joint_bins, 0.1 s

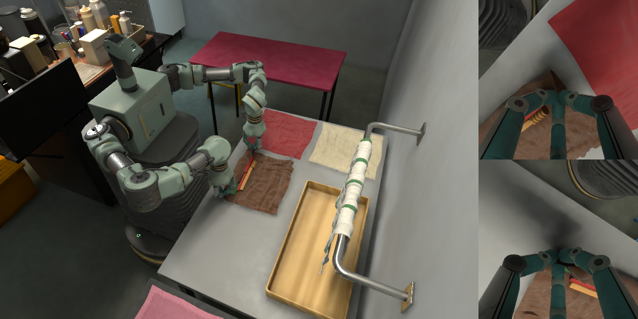R joints 105 31 -105 111 -110 95 139, 450 -120 819, 0 0 -100, 0 100 0, 2, tips 0 -9 145, 8 5 146, -8 4 145. L joints 87 34 -79 107 -133 124 108, 475 145 829, 0 0 -100, 19 98 0, 0, tips 0 9 145, 7 -4 145, -5 -3 144. Torso joints 205. Base. Camera 839 -732 1769, -31 61 -73, 91 41 -4

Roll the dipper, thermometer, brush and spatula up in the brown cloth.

131 127 125 126 131 126 127 0 128 128 128 128 128 128 128 128 128 129 128 128 126 128 128 126 0 128 128 128 128 128 128 128 128 128 127 128 128 128
